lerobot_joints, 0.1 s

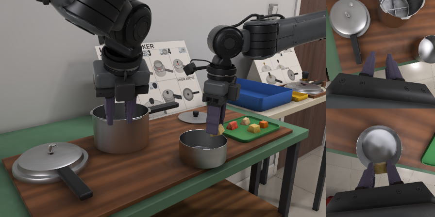R joints -8 23 -70 110 16 -84 -148, 150 -15 907, 4 2 -100, 41 -91 0, 32. L joints 34 68 -121 132 34 -51 -128, 194 228 975, 40 -15 -90, -35 -94 0, 28. Torso joints 651. Base. Camera -297 503 1172, 75 -59 -31, -62 -79 1
{"right_j1.pos": -7.6, "right_j2.pos": 22.7, "right_j3.pos": -69.9, "right_j4.pos": 109.9, "right_j5.pos": 15.9, "right_j6.pos": -83.9, "right_j7.pos": -148.3, "right_grip.pos": 34, "left_j1.pos": 33.7, "left_j2.pos": 68.4, "left_j3.pos": -121.4, "left_j4.pos": 132.4, "left_j5.pos": 34.1, "left_j6.pos": -50.8, "left_j7.pos": -128.0, "left_grip.pos": 30, "t1.pos": 651.0, "forward.pos": 0.0, "left.pos": 0.0, "turn_left.pos": 0.0}

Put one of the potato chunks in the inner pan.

{"right_j1.pos": -8.7, "right_j2.pos": 21.8, "right_j3.pos": -68.4, "right_j4.pos": 106.7, "right_j5.pos": 14.8, "right_j6.pos": -81.0, "right_j7.pos": -148.6, "right_grip.pos": 29, "left_j1.pos": 33.7, "left_j2.pos": 68.5, "left_j3.pos": -121.4, "left_j4.pos": 132.4, "left_j5.pos": 34.1, "left_j6.pos": -50.7, "left_j7.pos": -127.9, "left_grip.pos": 30, "t1.pos": 651.0, "forward.pos": 0.0, "left.pos": 0.1, "turn_left.pos": 0.0}
